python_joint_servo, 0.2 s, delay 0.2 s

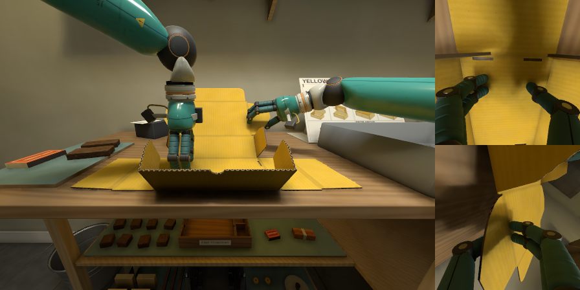R joints 70 47 -33 67 111 -49 -100, 701 -118 100, 43 82 -38, -48 56 67, 4, tips 0 -9 139, 12 11 141, -12 13 142. L joints 120 46 -104 95 -80 64 69, 516 73 22, 7 0 -100, 100 -2 7, 64, tips 0 41 146, 12 -40 146, -12 -40 146. Torso joints 429. Base. Head 0 17. Camera 195 0 169, 96 0 -29, 0 -100 0
right.servo_j([1.229, 0.821, -0.568, 1.168, 1.940, -0.860, -1.746])
right.gripper.move(0.004)
right.move_thumb(0.000, -0.009, 0.139)
right.move_index(0.012, 0.011, 0.141)
right.move_middle(-0.012, 0.013, 0.142)
left.servo_j([2.088, 0.803, -1.814, 1.657, -1.394, 1.114, 1.209])
left.gripper.move(0.064)
left.move_thumb(0.000, 0.041, 0.146)
left.move_index(0.012, -0.040, 0.146)
left.move_middle(-0.012, -0.040, 0.146)
torso.move(0.429)
base.move(0.000, 0.000, 0.000)
head.move(-0.002, 0.300)

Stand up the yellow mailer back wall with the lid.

right.servo_j([1.208, 0.869, -0.518, 1.242, 1.987, -0.974, -2.077])
right.gripper.move(0.012)
right.move_thumb(0.000, -0.010, 0.141)
right.move_index(0.012, 0.012, 0.144)
right.move_middle(-0.012, 0.013, 0.144)
left.servo_j([2.079, 0.794, -1.837, 1.677, -1.444, 1.079, 1.259])
left.gripper.move(0.069)
left.move_index(0.012, -0.046, 0.148)
left.move_middle(-0.012, -0.045, 0.148)
